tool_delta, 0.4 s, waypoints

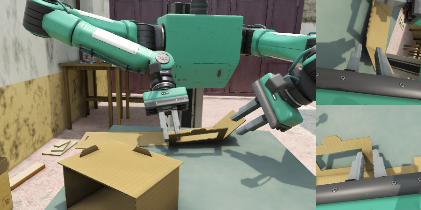R 36 217 565, 14 72 -68, -99 14 -6, 17. L 190 180 547, -57 66 49, -15 -67 73, 26. Camera 254, 0 24 97, 100 -1 0

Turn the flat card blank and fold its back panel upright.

R500499500500500500498 L504496545494501501500
